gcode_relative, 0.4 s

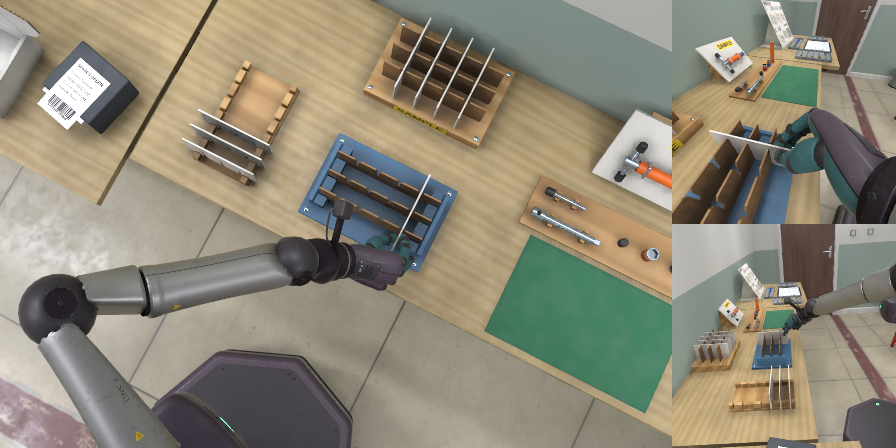R 558 144 75, 55 15 -82, 34 -94 5, 0, tips 15 39 124, 24 53 126, 6 53 125, -10 43 56, -22 42 51. Camera 383 78 1389, 8 12 -99, 77 -64 -1

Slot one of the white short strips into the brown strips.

G91 G1 X-0.3 Y-0.5 Z-0.5 A0.0 B0.0 C0.0 S0.3
M100 (thumb) -1.6 -7.2 2.3
M100 (index) 0.9 3.5 1.5
M100 (middle) 0.5 3.9 1.8
